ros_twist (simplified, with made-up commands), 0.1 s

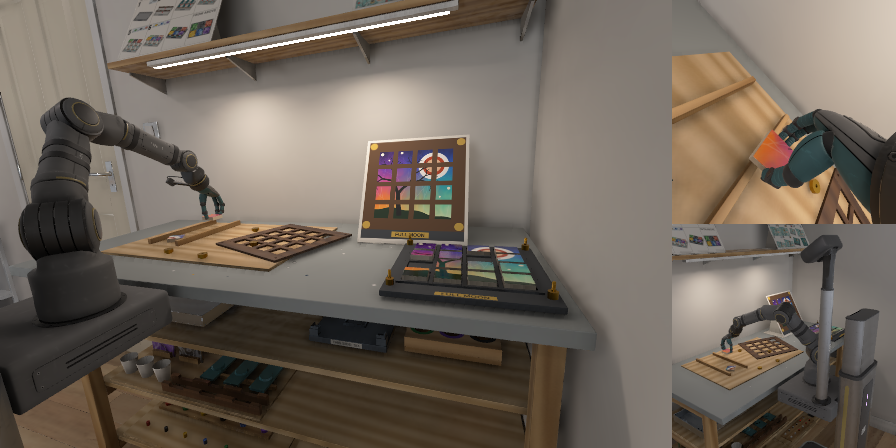R 590 127 76, -1 1 -100, 100 -2 -1, 43, tips 12 11 104, 18 67 105, 4 67 105. Base. Camera -321 -690 273, 91 36 -22, 35 -93 -6

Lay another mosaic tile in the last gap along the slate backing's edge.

twist: {linear: {x: -0.169, y: -0.204, z: 0.008}, angular: {x: 0.03, y: -0.05, z: 1.64}}
gripper: {position: 0.029}
thumb: {thumb_x: 0.000, thumb_y: 0.000, thumb_z: 0.000}
index: {index_x: 0.000, index_y: 0.000, index_z: 0.000}
middle: {middle_x: 0.000, middle_y: 0.000, middle_z: 0.000}
cmd_vel: {linear: {x: 0.000, y: 0.000}, angular: {z: 0.00}}
